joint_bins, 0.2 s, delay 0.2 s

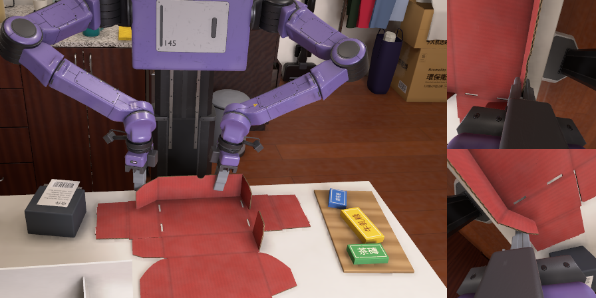R joints 88 43 56 119 -90 -72 28, 366 -146 61, 0 0 -100, 96 -28 0, 0. L joints 81 37 59 119 -100 -62 19, 341 74 46, 1 -17 -99, -100 -4 0, 7. Torso joints 832. Base. Camera 1526 -122 873, -85 14 -51, 13 99 7

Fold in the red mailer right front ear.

125 111 132 117 132 127 157 0 128 128 128 128 128 128 128 0 129 128 128 128
